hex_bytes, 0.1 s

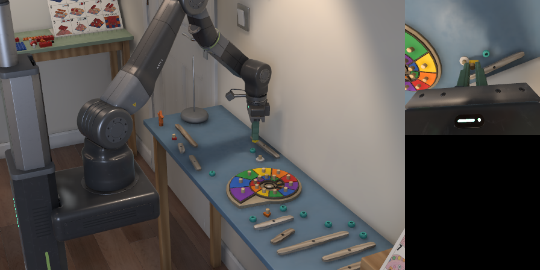R 164 895 1836, 0 100 1, -5 -1 100, 11. Base. Camera 981, -1 44 90, 100 2 0

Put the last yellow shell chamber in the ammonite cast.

7836BF8007FD803920FFF800800800
